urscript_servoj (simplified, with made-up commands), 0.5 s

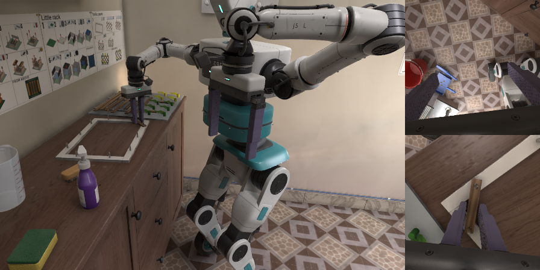R joints 55 89 -62 130 -95 85 -59, 312 -370 30, 0 0 -100, 99 17 0, 23. L joints -11 124 26 112 125 -88 33, 364 347 237, 0 0 -100, 0 -100 0, 128. Torso joints 337. Base. Camera 765 800 529, -52 -74 -42, -83 56 4
right: servoj([0.9637, 1.5605, -1.0876, 2.2748, -1.6574, 1.4780, -1.0273])
right: rq_move(209)
left: servoj([-0.1923, 2.1592, 0.4535, 1.9545, 2.1834, -1.5386, 0.5688])
left: rq_move(0)
set_torso([0.337])
set_base([0.000, 0.000, 0.0000])

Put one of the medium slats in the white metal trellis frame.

right: servoj([1.0341, 1.6646, -0.9843, 2.1319, -1.5062, 1.5888, -1.0815])
right: rq_move(210)
set_base([0.000, 0.000, 0.0002])
